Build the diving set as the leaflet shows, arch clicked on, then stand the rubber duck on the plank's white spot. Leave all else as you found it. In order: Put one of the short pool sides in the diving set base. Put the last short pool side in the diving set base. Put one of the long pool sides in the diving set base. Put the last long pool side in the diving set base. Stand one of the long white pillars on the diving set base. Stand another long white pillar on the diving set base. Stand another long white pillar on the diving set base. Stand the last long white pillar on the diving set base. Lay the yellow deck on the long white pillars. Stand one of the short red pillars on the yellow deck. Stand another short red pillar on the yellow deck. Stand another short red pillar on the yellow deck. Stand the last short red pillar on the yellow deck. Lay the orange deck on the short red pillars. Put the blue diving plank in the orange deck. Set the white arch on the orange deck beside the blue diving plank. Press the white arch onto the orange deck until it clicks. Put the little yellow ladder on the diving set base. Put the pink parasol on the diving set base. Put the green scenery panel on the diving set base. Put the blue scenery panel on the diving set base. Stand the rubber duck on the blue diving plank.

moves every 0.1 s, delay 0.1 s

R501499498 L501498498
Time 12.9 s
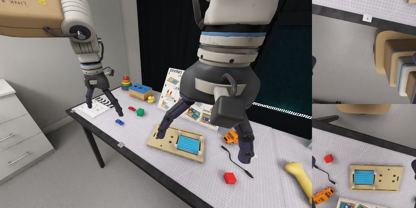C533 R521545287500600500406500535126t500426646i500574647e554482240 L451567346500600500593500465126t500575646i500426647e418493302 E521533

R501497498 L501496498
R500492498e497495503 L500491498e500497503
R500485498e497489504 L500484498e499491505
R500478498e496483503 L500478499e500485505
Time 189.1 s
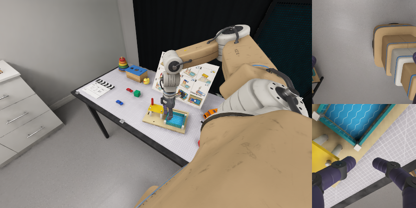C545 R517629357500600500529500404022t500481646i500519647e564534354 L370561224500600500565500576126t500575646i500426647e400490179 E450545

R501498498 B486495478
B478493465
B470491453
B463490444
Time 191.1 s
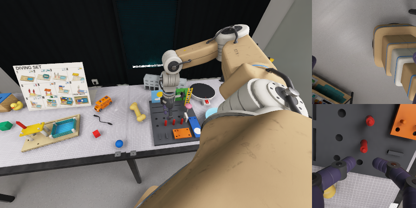C545 R516629357500600500529500404022t500481646i500519647e563534355 L369561225500600500565500576126t500575646i500426647e399491180 E450545

hold
hold
hold
hold
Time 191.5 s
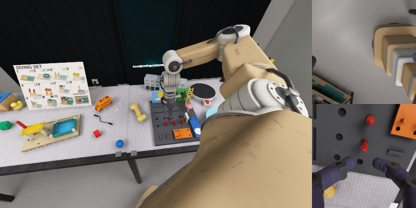C545 R517628357500600500529500404022t500481646i500519647e564534354 L370561224500600500565500576126t500575646i500426647e400490179 E450545

R500511499
R501523498
R502527498e494516502 Le500500503
R501526499
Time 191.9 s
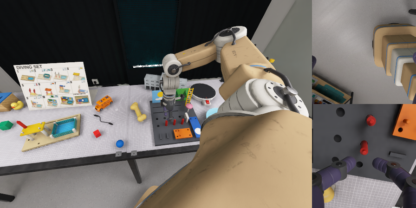C545 R517634357500600500529500404022t500481646i500519647e563536355 L370561224500600500565500576126t500575646i500426647e400491179 E450545

R501520499
R501514499
R500506499
hold
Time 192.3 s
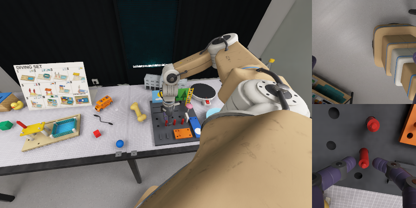C545 R518643357501600500529500404022t500481646i500519647e561541355 L370561224500600500565500576126t500575646i500426647e400490179 E450545

hold
Rt500505500i500495500
hold
Rt500505500i500495500
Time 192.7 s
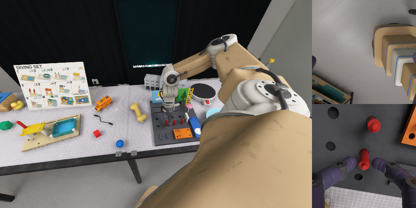C545 R517644357500600500529500404017t500483646i500517647e561542355 L370561224500600500565500576126t500575646i500426647e400490179 E450545

Rt500505500i500495500
Ri500495500
Rt500512495i500482492
Rt500523487i500466479
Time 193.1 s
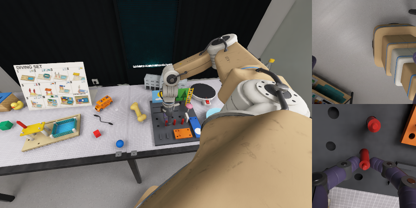C545 R517644357500600500529500404010t500487647i500514647e561542355 L370561224500600500565500576126t500575646i500426647e400490179 E450545

Rt500528482i500459471
Rt500526484i500462474
Rt500527483i500459471
Rt500529481i500457468
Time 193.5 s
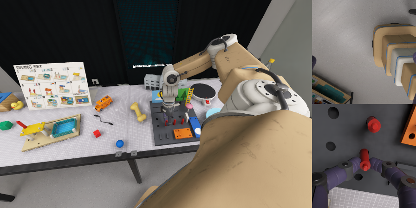C545 R517644357500600500529500404007t500489645i500512646e561542355 L370561224500600500565500576126t500575646i500426647e400490179 E450545

hold
hold
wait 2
R501498498
Ri500456467
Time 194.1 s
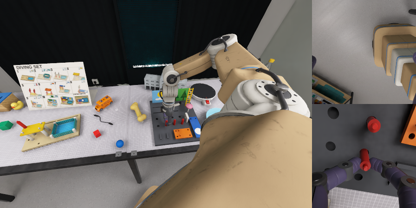C545 R517644357500600500529500404006t500490645i500512646e561542355 L370561224500600500565500576126t500575646i500426647e400490179 E450545

R501499499
R501499499
hold
R501497499
R500490499
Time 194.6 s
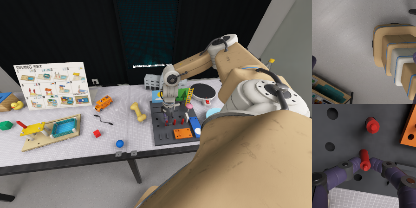C545 R518644357500600500529500404006t500490645i500512646e561542355 L370561224500600500565500576126t500575646i500426647e400490179 E450545

R499481500
R495472505
R489465513500499500500
R481464521500497499500
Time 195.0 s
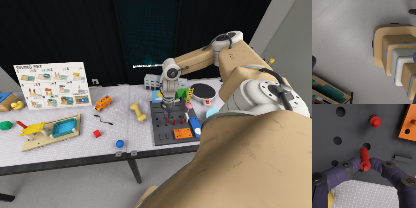C545 R516635359500600500529500404006t500490645i500512646e563539355 L370561224500600500565500576126t500575646i500426647e400490179 E450545

R475464528500496499500
R473465530500496500500e471482503
R474465529500497500500e468478501
R476467526500497500500e467477499
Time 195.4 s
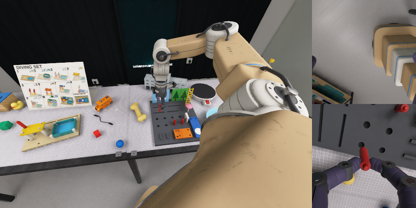C545 R507622369500600500533500406006t500490645i500512646e555532356 L370561224500600500565500576126t500575646i500426647e400490179 E450545

R480472523e469482498
R485478518501498500500e475488498
R491486511e481493498
R495492504
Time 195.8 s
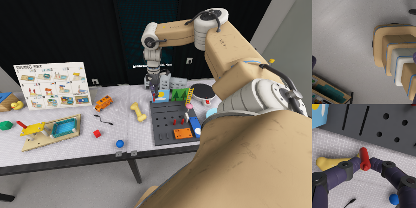C545 R498610380500600499537499407006t500490645i500512646e544525355 L370562224500600500565500576126t500575646i500426647e401490179 E450545

hold
R501498499
hold
R501499499
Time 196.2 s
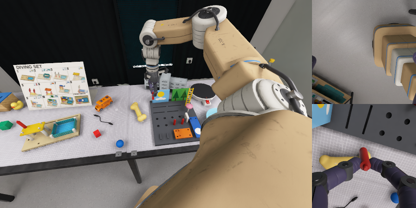C545 R497609381500600500537500407006t500490645i500512646e542523355 L370561224500600500565500576126t500575646i500426647e401490179 E450545

hold
B501501502
B505503508
B511506517
B518510526
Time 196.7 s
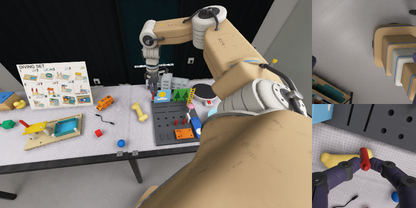C545 R497609381500600500537500407006t500490645i500512646e541523355 L370561224500600500565500576126t500575646i500426647e400490179 E450545

B524514536
B529517544
Rt500528483i500456466 B533520551
B536522557
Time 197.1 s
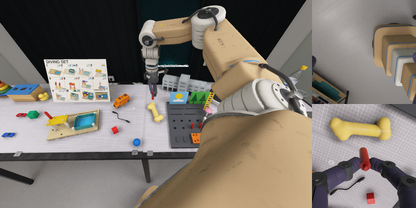C545 R497609381500600500537500407006t500490645i500512646e545523354 L370561224500600500565500576126t500575646i500426647e401490180 E450545

B539524561
B542526564
B543527566
B543527568
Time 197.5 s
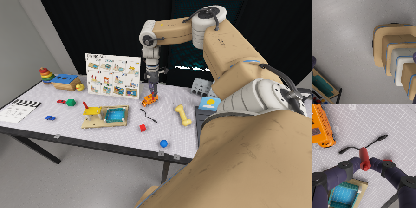C545 R497609381500600500537500407006t500490645i500512646e547523353 L370561224500600500565500576126t500575646i500426647e402490181 E450545

B542526565
B541526564
B538524560
B536522556
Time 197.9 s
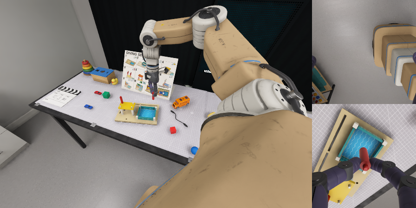C545 R498609381500600500537500407006t500490645i500512646e548523353 L370561224500600500565500576126t500575646i500426647e402490180 E450545

B532519549
B527516541
B522513534
B516510525
